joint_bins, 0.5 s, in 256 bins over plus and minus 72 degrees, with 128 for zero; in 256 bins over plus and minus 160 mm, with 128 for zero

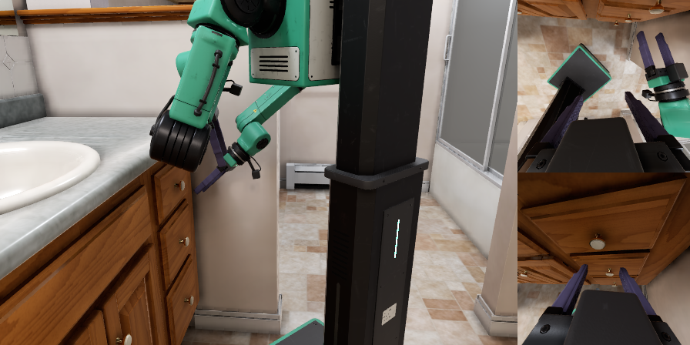R joints 66 20 -117 71 -144 4 -118, 456 64 243, 39 64 -67, 68 -69 -26, 60. L joints -4 29 -31 144 40 -113 109, 283 95 388, -8 -24 -97, 80 -60 9, 80. Torso joints 741. Camera -511 600 638, 75 -59 -30, -62 -78 -2

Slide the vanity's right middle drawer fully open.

128 129 128 129 131 128 125 191 129 128 128 129 129 127 129 255 117
